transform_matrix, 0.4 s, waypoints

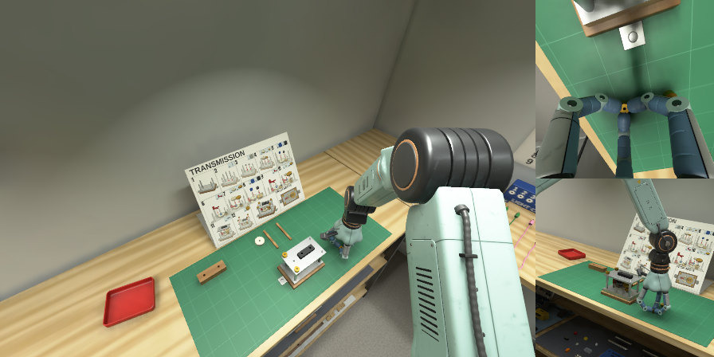R 471 -106 6, 0 0 -100, 96 -29 0, 10, tips 0 -13 132, 12 6 132, -12 6 132. Base. Camera 57 201 725, 75 -8 -66, -11 -99 0
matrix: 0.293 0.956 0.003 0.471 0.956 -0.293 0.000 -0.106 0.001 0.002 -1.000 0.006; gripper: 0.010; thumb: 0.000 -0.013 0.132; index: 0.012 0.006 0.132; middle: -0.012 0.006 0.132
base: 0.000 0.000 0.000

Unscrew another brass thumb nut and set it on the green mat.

matrix: 0.293 0.956 0.003 0.471 0.956 -0.293 0.007 -0.106 0.008 0.001 -1.000 0.006; gripper: 0.017; thumb: 0.000 -0.016 0.132; index: 0.015 0.008 0.132; middle: -0.015 0.008 0.132
